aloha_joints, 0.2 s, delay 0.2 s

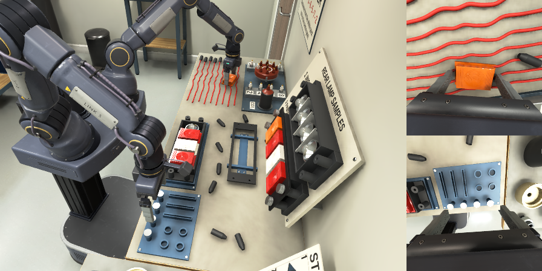R joints -11 23 -21 106 -15 50 -9, 432 -282 133, 0 0 -100, 16 -99 0, 110. L joints 31 43 -22 74 1 50 -52, 425 570 20, 0 0 -100, 10 99 0, 92. Torso joints 523. Base. Camera 681 -679 773, -22 71 -67, 95 31 2
[0.539, 0.754, -0.385, 1.297, 0.021, 0.876, -0.909, 0.84, -0.187, 0.395, -0.375, 1.852, -0.261, 0.876, -0.157, 1.00, 0.523, 0.000, 0.000, 0.000]

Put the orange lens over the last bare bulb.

[0.541, 0.754, -0.385, 1.296, 0.021, 0.878, -0.910, 0.31, -0.187, 0.395, -0.375, 1.852, -0.261, 0.876, -0.157, 1.00, 0.523, 0.000, 0.000, 0.000]
